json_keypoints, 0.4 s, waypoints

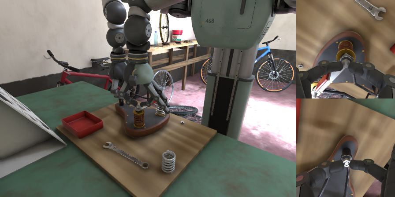R 458 -270 91, 0 -1 -100, -92 -40 0, 7, tips 0 -11 128, 23 88 141, 0 14 130, -23 91 139. L 524 -102 120, -1 -1 -100, 49 -87 1, 7, tips 0 14 129, 23 -96 135, 0 -11 130, -23 -91 137. Base. Camera 891 248 368, -70 -59 -40, -65 76 0
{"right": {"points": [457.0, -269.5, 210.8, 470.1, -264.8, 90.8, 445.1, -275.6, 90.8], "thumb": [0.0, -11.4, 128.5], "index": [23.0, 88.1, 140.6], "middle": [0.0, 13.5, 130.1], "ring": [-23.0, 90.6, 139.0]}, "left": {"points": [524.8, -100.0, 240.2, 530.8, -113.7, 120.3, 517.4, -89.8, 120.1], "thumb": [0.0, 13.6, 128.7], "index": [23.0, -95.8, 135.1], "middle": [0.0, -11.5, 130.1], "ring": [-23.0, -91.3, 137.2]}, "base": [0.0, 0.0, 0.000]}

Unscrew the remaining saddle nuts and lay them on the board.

{"right": {"points": [456.5, -270.9, 209.4, 469.2, -263.9, 89.5, 444.8, -278.6, 89.4], "thumb": [0.0, -12.4, 128.5], "index": [23.0, 89.1, 139.3], "middle": [0.0, 14.3, 130.2], "ring": [-23.0, 90.7, 138.8]}, "left": {"points": [525.3, -100.7, 238.3, 534.7, -111.9, 118.4, 514.3, -91.3, 118.3], "thumb": [0.0, 14.6, 128.5], "index": [23.0, -95.8, 135.3], "middle": [0.0, -12.6, 130.0], "ring": [-23.0, -92.0, 136.5]}, "base": [0.4, 0.4, 0.000]}
